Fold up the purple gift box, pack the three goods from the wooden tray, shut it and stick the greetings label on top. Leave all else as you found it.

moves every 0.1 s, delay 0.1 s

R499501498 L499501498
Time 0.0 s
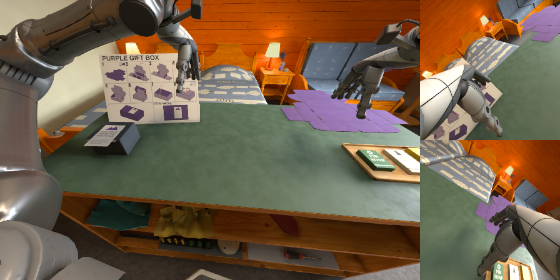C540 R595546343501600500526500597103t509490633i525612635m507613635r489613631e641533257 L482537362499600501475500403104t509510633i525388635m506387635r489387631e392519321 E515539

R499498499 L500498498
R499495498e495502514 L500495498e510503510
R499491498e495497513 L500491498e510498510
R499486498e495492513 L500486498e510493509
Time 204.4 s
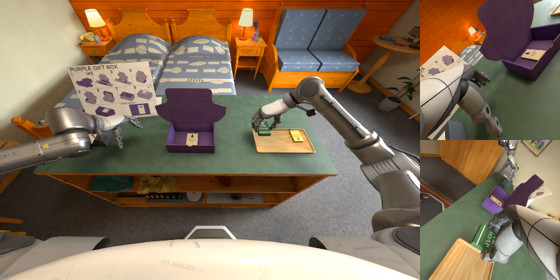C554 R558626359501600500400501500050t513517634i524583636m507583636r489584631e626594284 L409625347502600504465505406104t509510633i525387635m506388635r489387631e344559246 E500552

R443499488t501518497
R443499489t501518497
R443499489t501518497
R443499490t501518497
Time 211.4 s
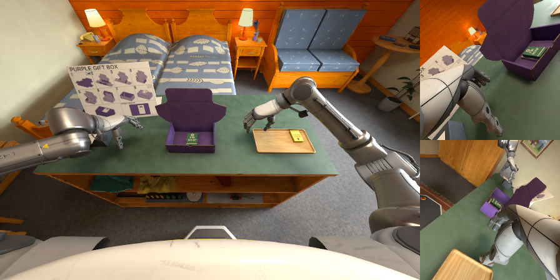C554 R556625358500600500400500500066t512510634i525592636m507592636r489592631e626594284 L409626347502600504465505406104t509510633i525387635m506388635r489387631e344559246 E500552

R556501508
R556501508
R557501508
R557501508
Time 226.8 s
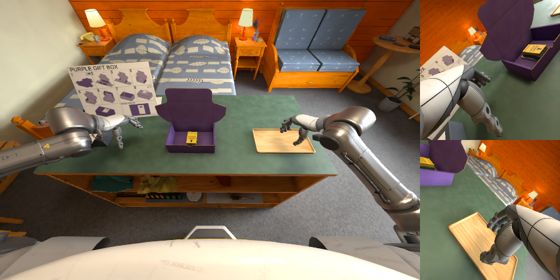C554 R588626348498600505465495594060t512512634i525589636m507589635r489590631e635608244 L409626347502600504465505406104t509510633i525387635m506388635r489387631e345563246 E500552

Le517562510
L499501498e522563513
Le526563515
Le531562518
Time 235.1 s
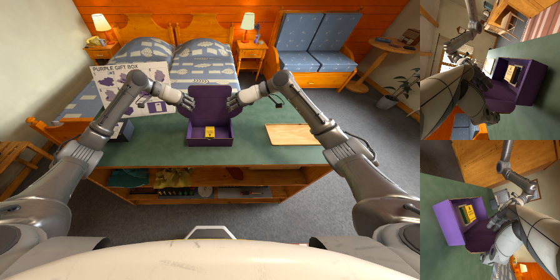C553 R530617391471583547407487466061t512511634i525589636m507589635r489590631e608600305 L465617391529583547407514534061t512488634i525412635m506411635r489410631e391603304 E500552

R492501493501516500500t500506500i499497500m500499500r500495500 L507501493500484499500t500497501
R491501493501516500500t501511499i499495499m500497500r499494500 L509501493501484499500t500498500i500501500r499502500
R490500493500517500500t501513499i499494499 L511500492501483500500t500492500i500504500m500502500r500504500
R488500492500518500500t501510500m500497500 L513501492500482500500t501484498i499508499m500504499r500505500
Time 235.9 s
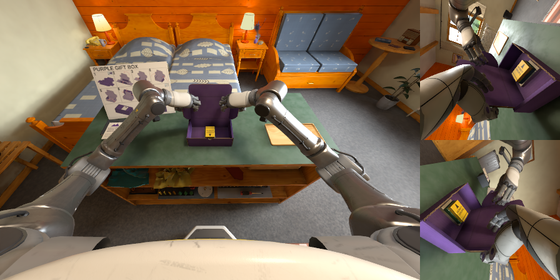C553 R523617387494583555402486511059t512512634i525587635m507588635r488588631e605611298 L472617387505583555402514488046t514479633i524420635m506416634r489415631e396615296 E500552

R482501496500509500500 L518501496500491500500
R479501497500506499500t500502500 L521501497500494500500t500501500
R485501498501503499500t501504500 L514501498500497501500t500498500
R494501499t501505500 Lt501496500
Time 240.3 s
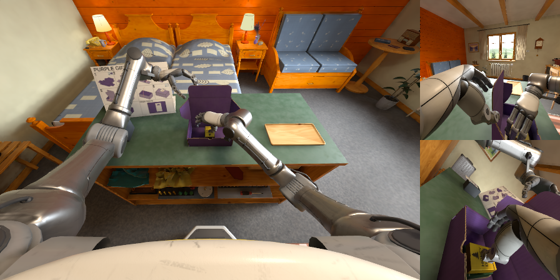C552 R490640378471590531415461534055t513518633i525589635m507589635r488589631e579631291 L475598398562571466426539446059t513487634i525411635m506412635r489411631e414597320 E500552

Rt498485501 L517506499507499500500
L506501498513500500500
R499513500t497484500 L500498497516500500500
Rt497483500 L499498497517500500500
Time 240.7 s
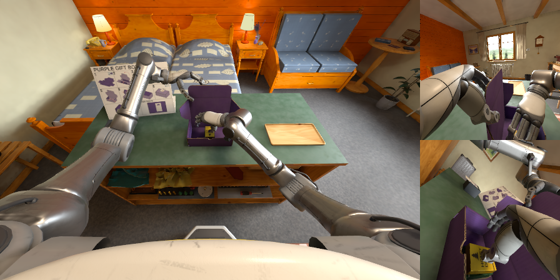C552 R490640378471590531415461534055t513517634i525589635m507589635r488589631e578631291 L483601398562574473426544449059t512487634i525411635m506412635r489411631e416601319 E500552

Rt497483500 L500499497517500500500
Rt497483500 L500499497516500500500
Rt497482500 L500500497514500499500
L500500497513500499500
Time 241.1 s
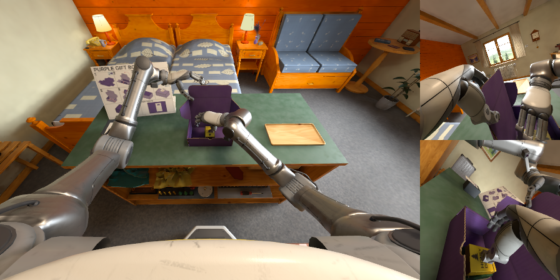C552 R490640378471590531415461534057t513516634i525589635m507589635r488589631e578631291 L483600397562578492426554461059t512487634i525411635m506412635r489411631e415606315 E500552

Rt497481499 L501500496512500500500
Rt497481499 L501500496512501500500
Rt497481499 L500500495514501500500i501501500
L500500495516501500500
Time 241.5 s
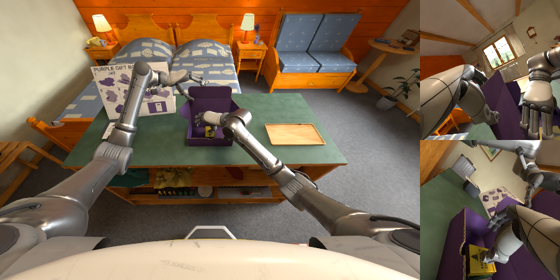C552 R490640378471590531415461534057t513515634i525589635m507589635r488589631e578631291 L483600396562578506426561471060t512488634i524411635m506412635r489411631e414610311 E500552

Rt497480499 L500501494517500500500i502500500
L500500494518501500500
L500501494519501500500
Rt497480498 L500501495519501500500i503500501
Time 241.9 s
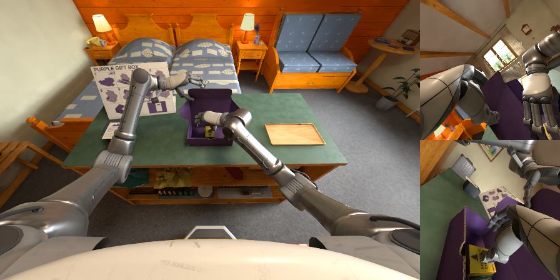C552 R490640378471590531415461534057t513515634i525589635m507589635r488589631e578631291 L483599395561575524426565485060t512488634i524412635m506412635r489411631e413616306 E500552

L500501494519502500500t500498501
Rt497480498 L500502494520502500500
L500503494520502500500t500497500i503500500
Rt497482499 L501503495521502500500
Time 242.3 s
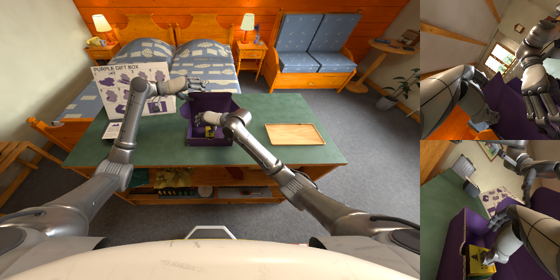C552 R490640378471590531415461534058t513514633i525589635m507589635r488589631e578631291 L482600393561566543426567502060t512488635i524411636m506412635r489411631e413622300 E500552

Rt497484499 L501504495521502501500i503500499
Rt498485499 L501505495520501501500
L501505495520501500500i502500499
Rt498486499 L501506495521502500500
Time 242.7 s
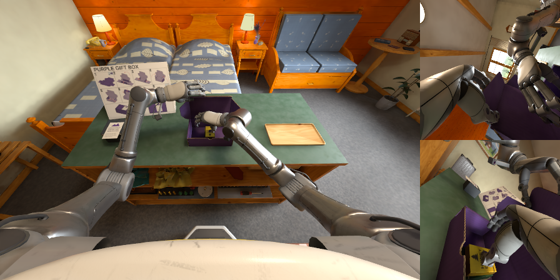C552 R490640378471590531415461534058t513514633i525589635m507589635r488589631e578631291 L482600391561553559425563521059t513486634i525411635m506412635r489411631e414627294 E500552

Rt498487499 L501506495521502501500
Rt498488499 L501505496520502501500
Rt498490500 L501503498513502501500t500500499
Rt498491500 Lt500500499
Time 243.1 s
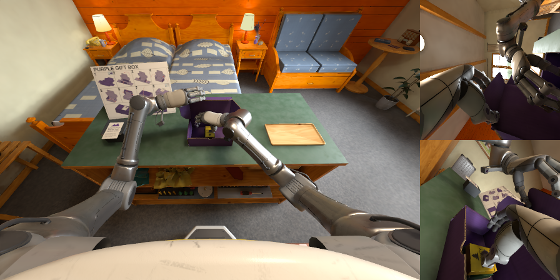C552 R490640378471590531415461534058t513514631i525589635m507589635r488589631e578631291 L482602389561535571425555537059t513486634i525411635m506412635r489411631e416632288 E500552

L501499500502501501500t500500501
L500499499t500500501i501500501
hold
L500499500501501501500
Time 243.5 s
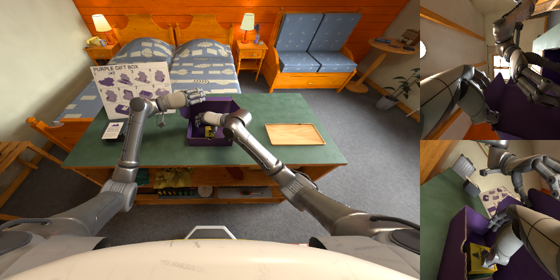C552 R490641378471590531415461534057t513515630i525589635m507589635r488589631e578631290 L483602389561532573426554539059t512487634i525412635m506412635r489411631e417633287 E500552

L500498502496501501500t500499500
Rt498491501 L500497503490501501500
L500497503488501502500i501499500
Rt498492501 L500497503488501502500
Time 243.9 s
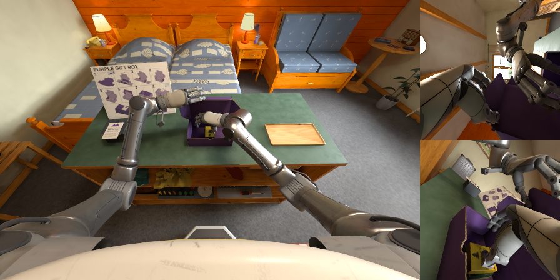C552 R490641378471590531415460534057t513515630i525589635m507589635r488589631e579631290 L483601390562537570426557535059t512487634i525412636m506412635r489411631e416631288 E500552

Rt499492502 L500497503487501501500
L500497503486501501500i501499499
Rt499492502 L500498504485501501500e499488515
Rt499492501 L500499505484500501500
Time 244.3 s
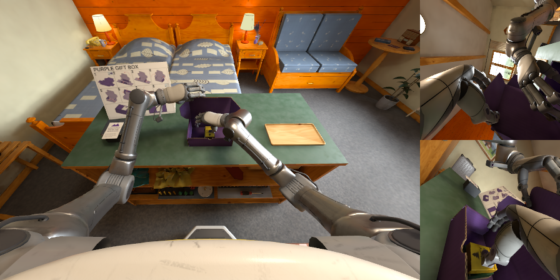C552 R490641378471590531415460534057t513516630i525589635m507589635r488589631e579631290 L482600391562550560426563524059t512487634i525411636m506412635r489411631e413627293 E500552

Rt499493501 L501499506484500501500
L501498506483500500500t500500499
Rt499494502 L500499505482500500500
R499507499 L500500504481500500500i500501501
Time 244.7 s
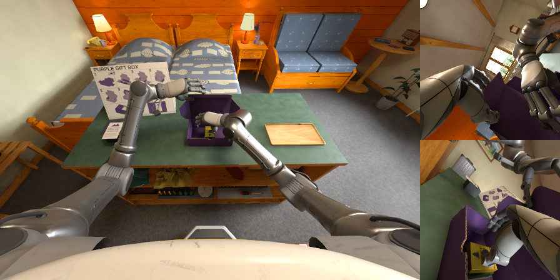C552 R490641378471590531415461534056t513516630i525589635m507589635r488589631e578631290 L483600392562563547426567508059t513486634i526410635m506412635r489411631e413623299 E500552

R499495496t499494502 L500500505480500500500
R500481493t499494501 L499500505480500500500t500501501
R508466488498501503500t499496501e507496504 L499498504480500501500i499501500
R517458483496501504500t500501502e513494503 L498497502481500501500
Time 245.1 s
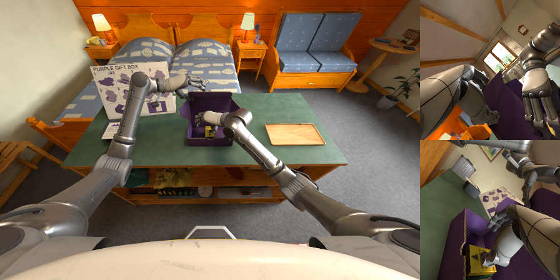C553 R490637376470590531415460534061t512512632i525589635m507589635r488589631e579631290 L483600393562574526426566489059t512487633i526411636m506412635r489411631e412617304 E500552

R528461480494502505500 L489494500487500500500
R536467481491504506500 L478490500494500500500
R542474485488505508500 L470489500498500500500
R545479491487505509500 L467488500498500500500
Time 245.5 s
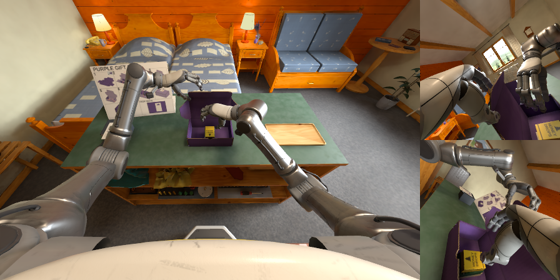C553 R500622369465590525419458541060t512512634i525589635m507589635r488589631e587629288 L478597394562578512426563476060t512487634i525411636m506412635r489411631e409611307 E500552

R549485496486505509500 L467488501497500500500
R551487500485505510500e527489494 L470490500496500500500
R551489501484506510500 L474495501493497498500
R549490502484506510500 L478500501489494496500
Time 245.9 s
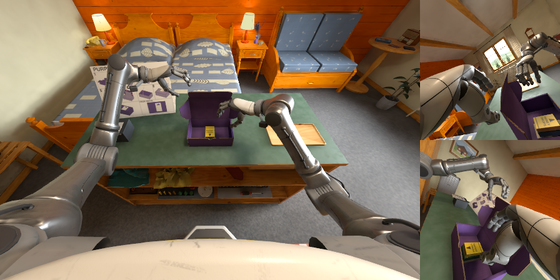C553 R519614366455589510428457555060t512513634i525589635m507589635r488589631e599626284 L464592394562578508426562474060t512487634i525411636m506412635r489411631e403607308 E500552

R544492505485506510500 L482505501486492495500
R538495508485506510500 L483508501485492494500
R530498512485506510500 L484509502484491494500
R524500514485506510500 L483509502483490494500
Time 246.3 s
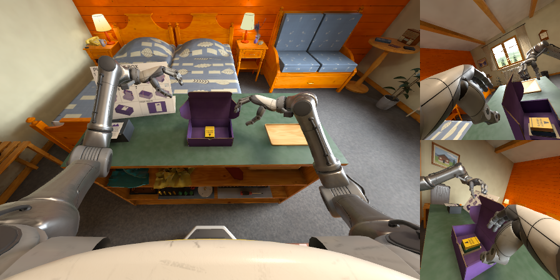C553 R536610368442582496440461570060t512513634i525589635m507589635r488589631e607623281 L456593395567574501434560455060t512487634i525411636m506412635r489411631e399607306 E500552

R521501516485507510500 L484509501483490494500
R521502516485507509500 L485509501484491494500
R520502515485506509500 L489512502483492494500
R519502516485506509500 L494514503483492495500
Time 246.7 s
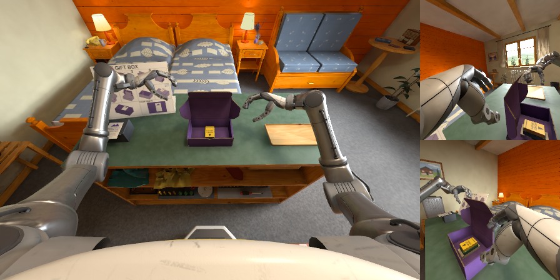C553 R545610374430570485452470583060t512513634i525589635m507589635r488589631e609621283 L450596395574567493447552433060t512487634i525411636m506412635r489411631e396609302 E500552

R514503519486507509500 L500517503482493495500
R507505524486507509500 L504518504482493495500
R494508533486506509500 L505520504482493495500
R482509540487506508500 L505519504482493496500
